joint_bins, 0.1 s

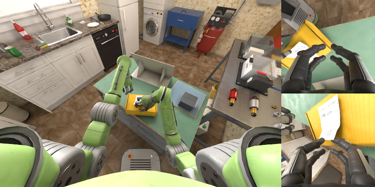R joints -14 -14 35 106 159 133 -91, 437 8 941, 18 51 -84, -30 -78 -54, 16, tips 18 -16 146, 18 16 147, -18 16 147, -18 -16 147. L joints -12 10 74 24 58 -147 -70, 553 109 965, -8 5 -100, 77 64 -3, 12, tips 19 14 147, 18 -14 147, -18 -14 147, -18 14 147. Torso joints 722. Base. Head 0 54. Camera 106 0 1558, 58 0 -81, 0 -100 0

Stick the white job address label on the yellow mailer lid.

128 128 128 128 128 128 128 31 128 128 128 128 128 128 128 128 128 128 128 128 125 127 126 134 129 127 112 25 128 128 128 128 128 128 128 128 128 128 128 128 128 128 128 128 128 128
